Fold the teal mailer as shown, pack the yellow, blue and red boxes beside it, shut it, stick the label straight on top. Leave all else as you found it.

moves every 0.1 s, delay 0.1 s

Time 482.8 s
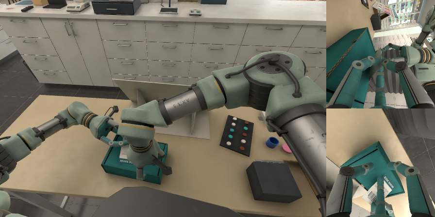C546 R485629307500600507405502468037t500474646i523513647m477513647e551546310 L467626330589513457527408527000t500504646i507496645m495496646e387601293

R483499500503500499500 L502505501
R476499501504500499500
R474500501504500499500
R474500501504500499500e474506497
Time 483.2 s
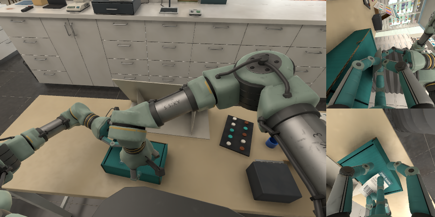C546 R479629308501600510405504469037t500474646i523513647m477513647e542546309 L467628331589513457527408527000t500504646i507496645m495496646e388601293

R476500501504500499500e476511497
R481501502
R485503503
R488505503
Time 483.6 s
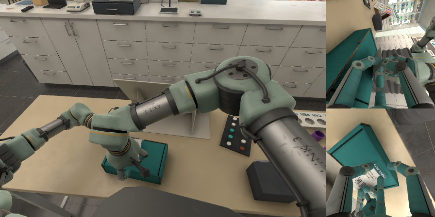C546 R471630309502599514405506469037t500474646i523513647m477513647e535549308 L467628331589513457527408527000t500504646i507496645m495496646e388601293

R489505503e490511498
Re494510499
hold
R500498499
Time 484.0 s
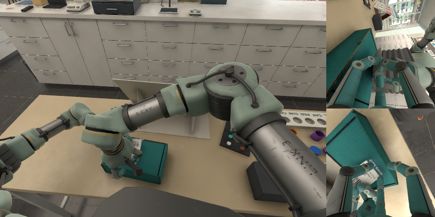C546 R467631310502599514405506469037t500474646i523513647m477513647e533552308 L467628331589513457527408527000t500504646i507496645m495496646e388601293

hold
hold
R502499499 L502499499500502500500
R502500500 L503499499500504500500
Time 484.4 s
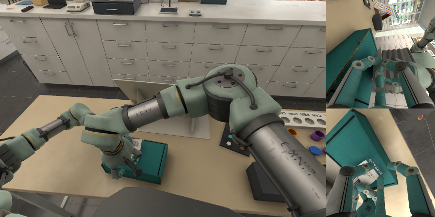C546 R467632310502599514405506469037t500474646i523513647m477513647e533552308 L467628331589513457527408527000t500504646i507496645m495496646e388601294

R503500500 L504498500500505500500
R503501500 L504498500500504501500
R503501500 L503498500500503500500
R502501500
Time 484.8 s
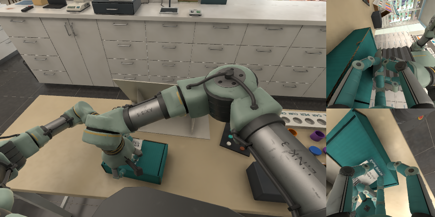C546 R467632311502599514405506469037t500474646i523513647m477513647e533553308 L468628331587513452528408526000t500504646i507496645m495496646e391601296

R502501500
R501502499 L501498498
R501503499
R501503498
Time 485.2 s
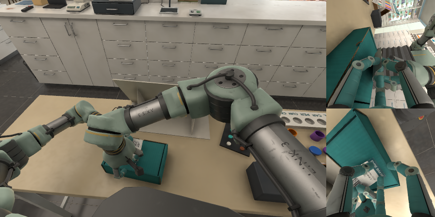C546 R468633311502599514405506469037t500474646i523513647m477513647e533553308 L468628331586513451528408526000t500504646i507496645m495496646e391601297

R501503499
R501503499e501510500
hold
hold
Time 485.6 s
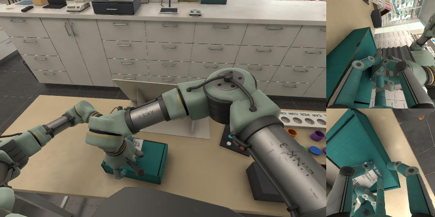C546 R468635311502599514405506469037t500474646i523513647m477513647e534556308 L468628331586513451528408526000t500504646i507496645m495496646e391601297

hold
Rm500501500
R501499498500501500500m501501500
hold
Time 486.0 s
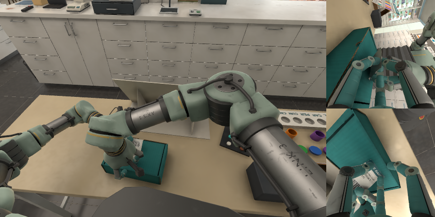C546 R468635311502599514405506469037t500474646i523513647m477513647e534556308 L468628331586513451528408526000t500504646i507496645m495496646e391601297

hold
R500499498 L500499498
L500499497
L499499496
